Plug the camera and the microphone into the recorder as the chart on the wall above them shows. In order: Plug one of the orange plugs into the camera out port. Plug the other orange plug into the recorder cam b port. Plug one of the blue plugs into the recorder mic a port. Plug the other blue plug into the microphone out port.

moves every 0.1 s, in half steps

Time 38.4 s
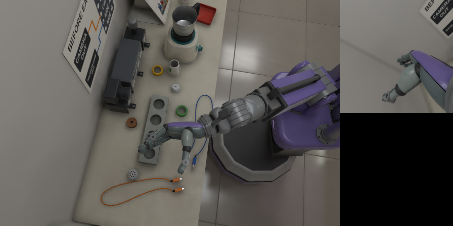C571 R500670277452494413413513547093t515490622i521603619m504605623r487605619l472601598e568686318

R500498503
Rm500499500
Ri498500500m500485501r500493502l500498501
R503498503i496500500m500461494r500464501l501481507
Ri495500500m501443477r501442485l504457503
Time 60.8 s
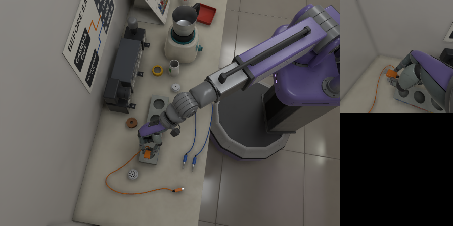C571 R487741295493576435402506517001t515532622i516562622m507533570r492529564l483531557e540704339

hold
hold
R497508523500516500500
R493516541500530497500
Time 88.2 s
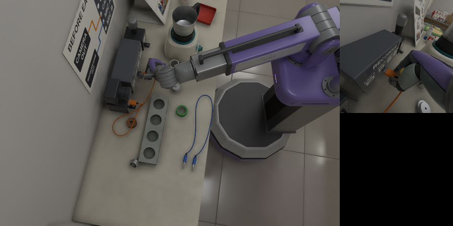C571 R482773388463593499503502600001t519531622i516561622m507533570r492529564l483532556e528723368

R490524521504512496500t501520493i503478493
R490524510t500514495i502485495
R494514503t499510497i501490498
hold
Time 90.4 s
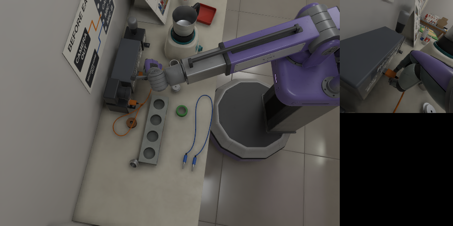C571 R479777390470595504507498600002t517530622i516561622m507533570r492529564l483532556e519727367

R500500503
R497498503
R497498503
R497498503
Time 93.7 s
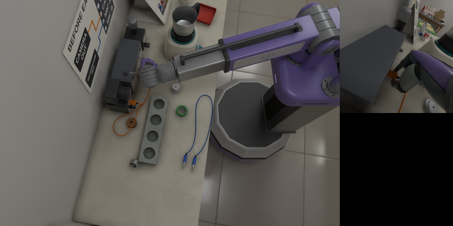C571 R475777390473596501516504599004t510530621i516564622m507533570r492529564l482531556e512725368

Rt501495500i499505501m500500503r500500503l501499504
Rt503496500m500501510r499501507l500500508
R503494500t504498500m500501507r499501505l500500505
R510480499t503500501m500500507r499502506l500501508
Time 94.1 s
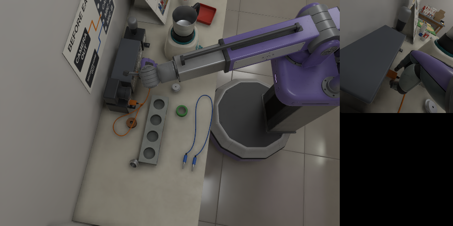C571 R475777390473596501516504599010t513526621i515569623m507533578r492530571l482531563e512725368

R516466496501498501500t502501501i500499500m499503508r499502505l500501505
R518462487500494506500r500501503
R515468473499490513500r500501503l500501502
R517472455497484520500m500501502r500500502l500501502
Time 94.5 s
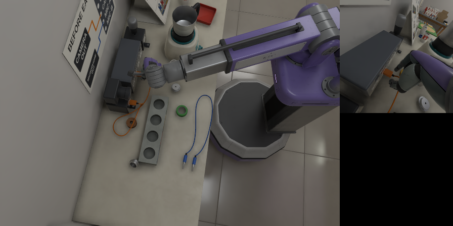C571 R478770386467594499511505599010t515527622i515568623m506536585r491531576l482532567e518720366

R518474439499478524500r500500502l500501502
R518474428499474527500m500500501l500500502
R518478425499472527500i500501500l500500503
R518478422497470525500l500500501
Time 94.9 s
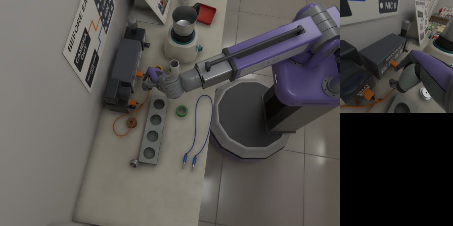C571 R481765370451587491491505599010t515527622i515568623m506536586r491531578l482532570e532719358

R517478421499468524500l500500501
R517478415499468521500
R517478412499466518500
R517478409500464517500
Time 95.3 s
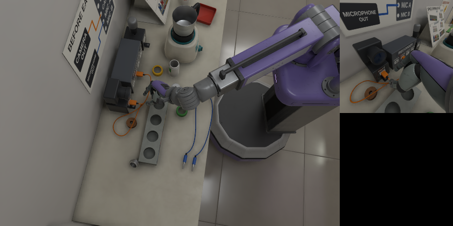C571 R484760352443579478467502594011t515527622i515569623m506536587r491531578l482532570e545719350

R514480409501464516500
R508486407503462511500
R501492408506462508500
R491504412507462507500
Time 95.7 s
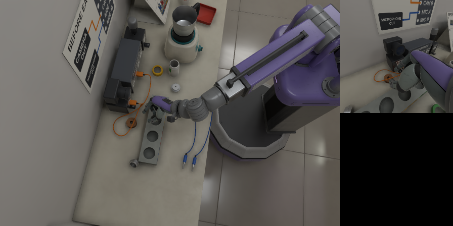C571 R485758334444576468447497585011t515527622i515569623m506536587r491531578l482532570e551720342

R481518417509462506500
R469530421510462501500
R461538425513462499500
R456544428514464497500
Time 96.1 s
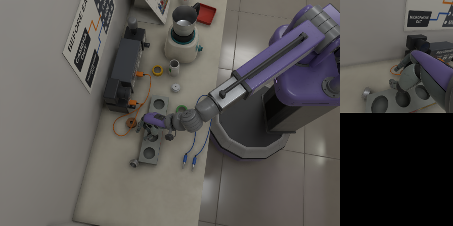C571 R478765315454579459424489565011t515527622i515569623m506536587r491531578l482532570e546725335

R454546432516464496500
R456544439514468494500
R462536448513474496500
R473526462510480496500
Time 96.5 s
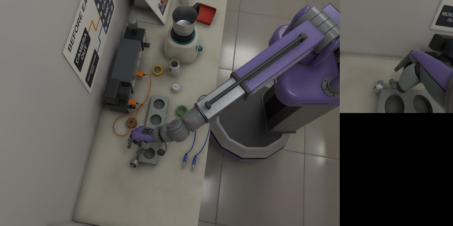C571 R471773303464584459413486548011t515527622i515569623m506536587r491531578l482532570e535731328

R483518477507486499500
R491508492
hold
R500498503500500500500
hold
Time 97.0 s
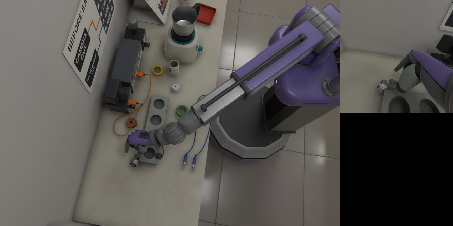C571 R468775300467586460410485542011t515527622i515569623m506536587r491531578l482532570e531733326

hold
R501496501
R501498501
R501510499
R500520497500502497500
R500520494
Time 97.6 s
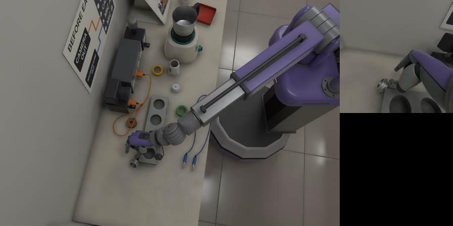C571 R468778299468586460411486542011t515527622i515569623m506536587r491531578l482532570e531735325

R499514493
R496506490
R494500489
R494496486
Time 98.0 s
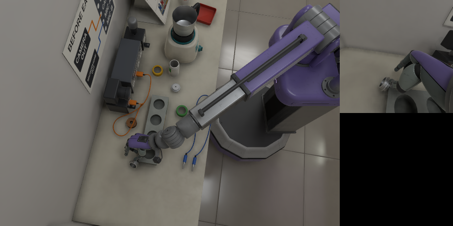C571 R467780297468586460411486543011t515527622i515569623m506536587r491531578l482532570e530737323

R494494486
R493494487
R493494487
R494494486
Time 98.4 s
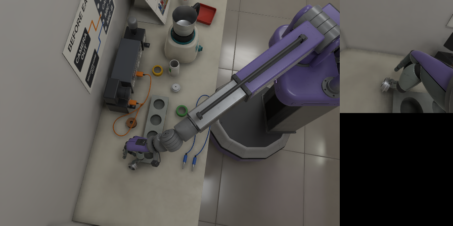C571 R466779294468586460411486543011t515527622i515569623m506536587r491531578l482532570e528736320

R493494484
R494494486
R494496486
R494496486t500499500
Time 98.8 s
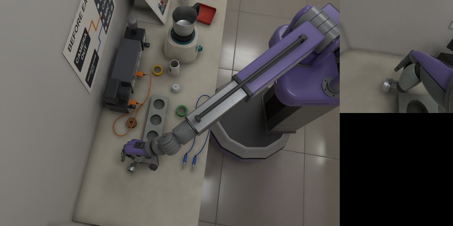C571 R464779291468586460411486543010t515527622i515569623m506536587r491531578l482532570e526736317

R493496484
R493496484
R494496486
R494492489
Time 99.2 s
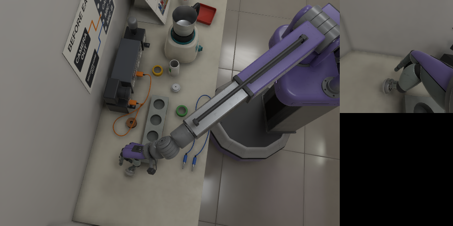C571 R463778287468586460411487543011t515526622i515569623m506536587r491531578l482532570e525735313

R494486489
R496480490
R496476493
R499482496
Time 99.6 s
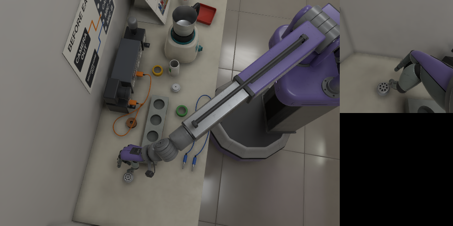C571 R462775285468586460411487543011t515526622i515569623m506536587r491531578l482532570e523733311

hold
hold
hold
R517496494500502497500t500502500i500497500
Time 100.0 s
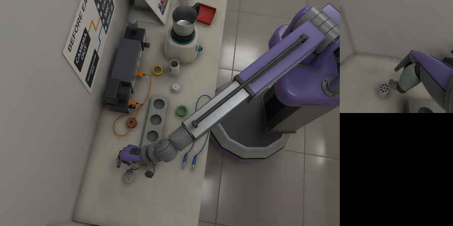C571 R462774284468586460411487543011t515526622i515569623m506536587r491531578l482532570e523732311

R535492487501502496500t501508498i501491499m500500499r500500499l501500500
R558490476503500492500t500502500i500498500m500500501r499500500l500500501
R573488469506500489500r499500500l500500501
R580488464510500484500t500498501r500500499
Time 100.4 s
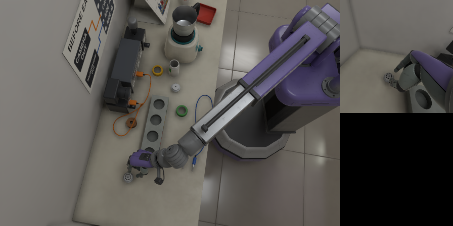C571 R474773279473589463410491543006t515529622i515565623m506536587r491531578l481532571e531729306

R580488464513500482500r500500499
R571488466514500480500m500500499
R558490473514500483500
R541492481511500489500
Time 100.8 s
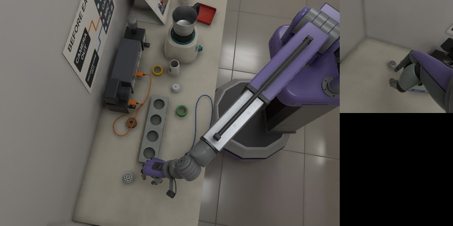C571 R488771272484595472410498543007t515529622i515566623m506536587r491532578l481532571e539723297

R525494489508500491500
R513496496
hold
hold
hold
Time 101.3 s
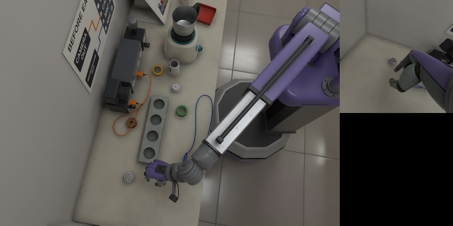C571 R490771271487596475410499543007t515529622i515566623m506536586r491532578l481532571e541721294

B499496500
B498486500
B495472500
B493459501
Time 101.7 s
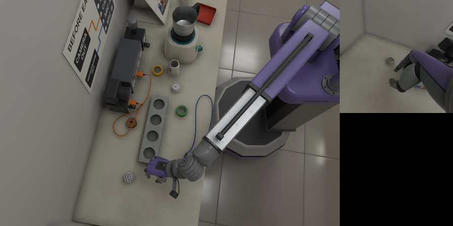C571 R491771276487596475410499543007t515529622i515566623m506536586r491532578l481532571e542721300

B491449501
B491442501
B490438501
B490441501
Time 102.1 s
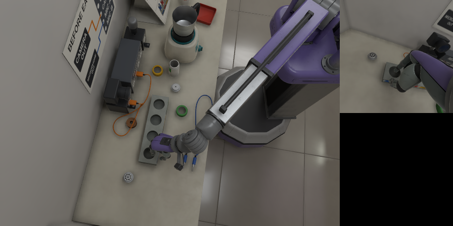C571 R495771300487596475410499543007t515529622i515566623m506536586r491532578l481532571e545721322

B491449500
B493459500
B495471501
B498486501
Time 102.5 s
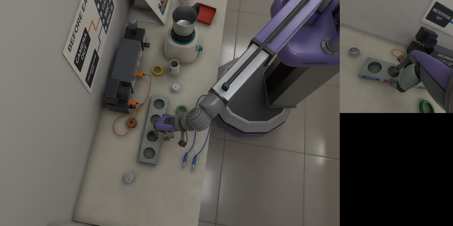C571 R498771317487596474410499543007t515529622i515566623m506536586r491532578l481532571e548722339

hold
hold
hold
hold
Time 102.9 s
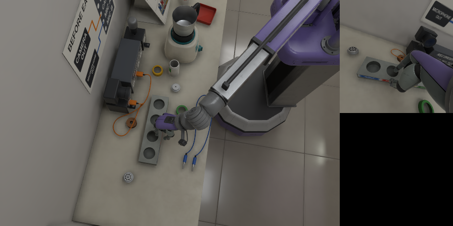C571 R498771317487596475410499543007t515529622i515566623m506536586r491532578l481532571e548721340

R518502493497496500500
R537512480496492501500
R559520466496488501500
R569524459499484501500
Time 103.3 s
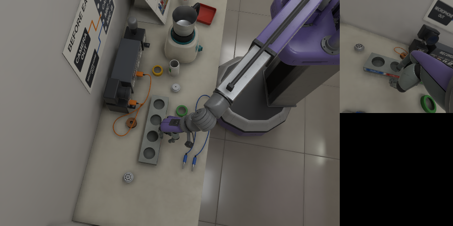C571 R505774313488595472408499538007t515529622i515566623m506536586r491532578l481532571e554724339

R572524456503482497500
R561520462507486496500
R544514473506490497500
R528508483504492499500
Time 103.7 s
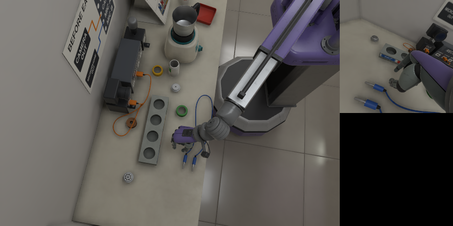C571 R517778305492596474404499529007t515529622i515566623m506536586r491532578l481532571e564727334

R516502493
hold
R501498501
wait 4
R499498501
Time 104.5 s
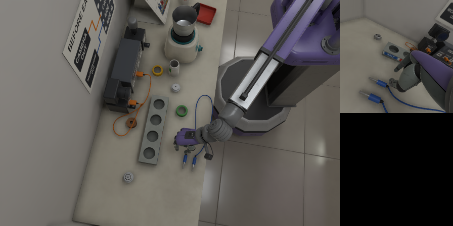C571 R519779304493597475404500527007t515529622i515566623m506536586r491532578l481532571e565728333

hold
hold
hold
R510508493494498500500t500504499i501497500l501500500
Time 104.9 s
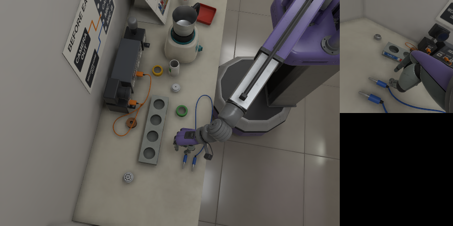C571 R519779304493597475404500527007t515529622i515566623m506536586r491532578l481532571e565728333

R518520484487498501500t500509498i501492499m500499498r500499497l501500498
R525526480484496504500t500501500i500499500m500500501r501500500l501500500
R524526482484496504500m500500501
R515524487m500501501r500500501
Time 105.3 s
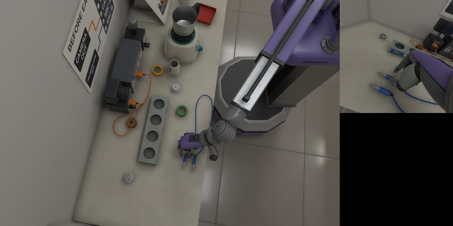C571 R524785299491593465403500524003t515531622i516563622m506536587r492531578l482532570e569733334

R506522497
R501520501497500500500
R500516503
R501510501
